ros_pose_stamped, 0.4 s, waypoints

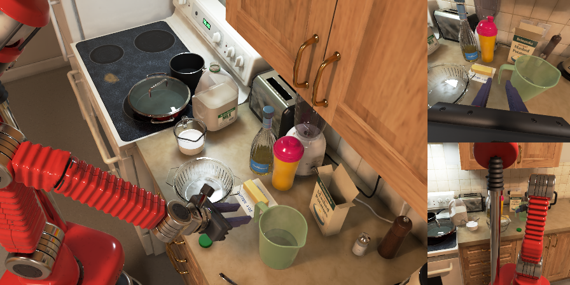R 527 269 133, 47 65 -60, 81 -59 0, 40. Camera 662 -379 1137, -21 65 -73, 95 31 0
pose: {position: {x: 0.5272, y: 0.2691, z: 0.1328}, orientation: {x: -0.798, y: -0.405, z: -0.397, w: 0.204}}
gripper: {position: 0.0400}

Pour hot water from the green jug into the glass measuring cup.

pose: {position: {x: 0.5415, y: 0.2833, z: 0.1224}, orientation: {x: -0.798, y: -0.405, z: -0.397, w: 0.204}}
